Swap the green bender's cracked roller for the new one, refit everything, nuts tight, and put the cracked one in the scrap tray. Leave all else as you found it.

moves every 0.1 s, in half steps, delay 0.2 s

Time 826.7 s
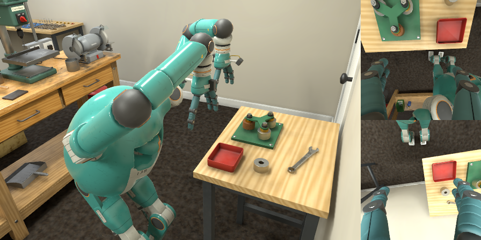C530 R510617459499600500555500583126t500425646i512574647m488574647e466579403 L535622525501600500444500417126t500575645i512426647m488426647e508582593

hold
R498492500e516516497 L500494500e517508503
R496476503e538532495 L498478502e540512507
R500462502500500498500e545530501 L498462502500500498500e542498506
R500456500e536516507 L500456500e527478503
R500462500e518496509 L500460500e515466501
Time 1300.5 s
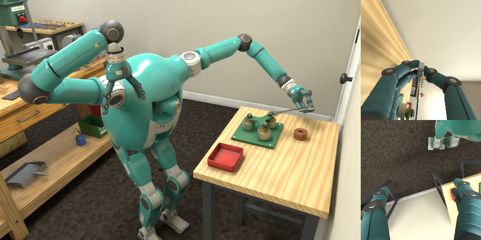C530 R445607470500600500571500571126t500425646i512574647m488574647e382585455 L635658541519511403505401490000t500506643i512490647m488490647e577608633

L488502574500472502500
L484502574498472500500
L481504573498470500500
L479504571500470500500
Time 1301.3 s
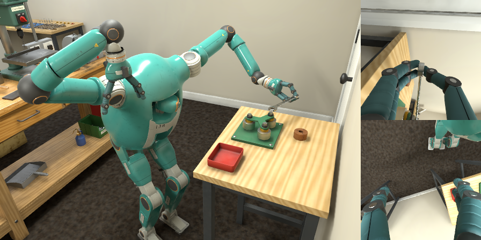C530 R445607470500600500571500571126t500425646i512574647m488574647e382585455 L629659573560510421508401494000t500506643i512490647m488490647e558601657

L490502524498488500500
L496502511
hold
hold
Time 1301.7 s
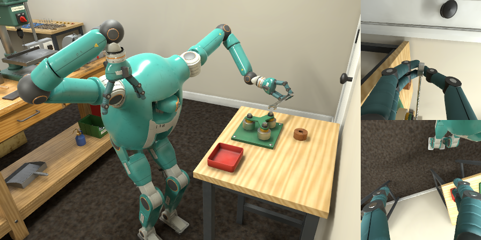C530 R445607470499600500571500571126t500425646i512574647m488574647e381585455 L627660580569509429509400496000t500506643i512490647m488490647e552600661

hold
L498496488
L496494478500500502500
L494498481
L496504491
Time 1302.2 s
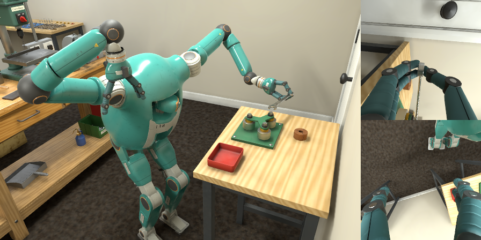C530 R445607470500600500571500571126t500425646i512574647m488574647e381585455 L627659579569509429509400496000t500506643i512490647m488490647e553600661

L497506494500500500500t500474483i500523488
L497506494
L497506494
L497504494
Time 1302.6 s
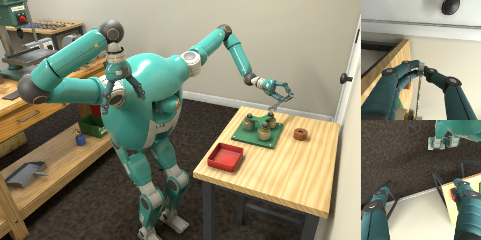C530 R445607470500600500571500571126t500425646i512574647m488574647e381585455 L626660577569510429509401495000t500506643i512491647m488490647e554600660

L497504494
L495502493
L495502493
L497500493
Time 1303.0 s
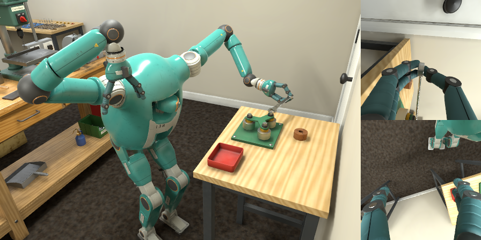C530 R445607470500600500571500571126t500425646i512574647m488574647e381585455 L625661575569510429509401495000t500507643i512491646m488490647e555600659

L497500496
hold
L500500500
hold
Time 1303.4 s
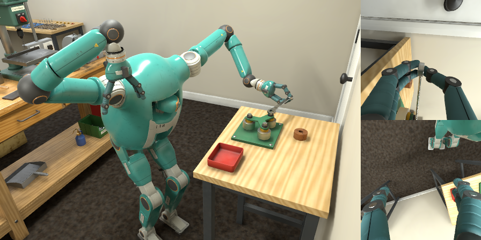C530 R445607470500600500571500571126t500425646i512574647m488574647e381585455 L624661574569510429509401495000t500507643i512491646m488490647e556600658

hold
L498500498
L493500495
L492500491
L494498491
L496498491
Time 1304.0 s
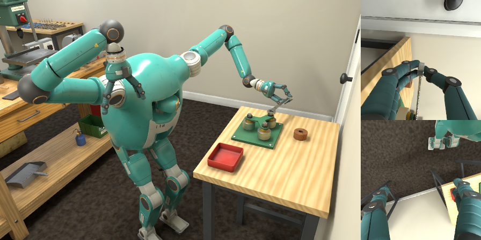C530 R445607470500600500571500571126t500425646i512574647m488574647e381585455 L624662574569510429509401495000t500507643i512491646m488490647e556600658

L500498490500502500500
L515498481498514500500
L527498472498524500500
L521500480500518502500
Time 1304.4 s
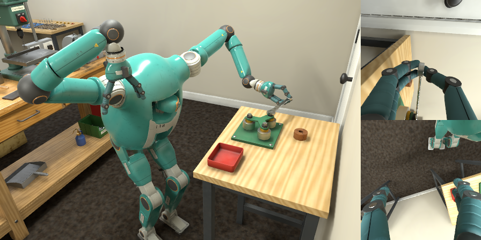C530 R445607470500600500571500571126t500425646i512574647m488574647e381585455 L623661572569510428509401495000t500507643i512491646m488490647e557601658

hold
Lt500476485i500524487
L510500488500500500500
hold
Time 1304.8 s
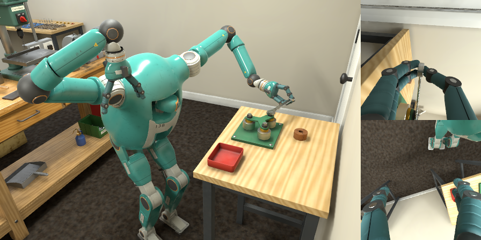C530 R445607470500600500571500571126t500425646i512574647m488574647e382585455 L625661569560510421509401494000t500506642i512490646m488490647e558601656

hold
L516500479500498502500
L521500472
hold
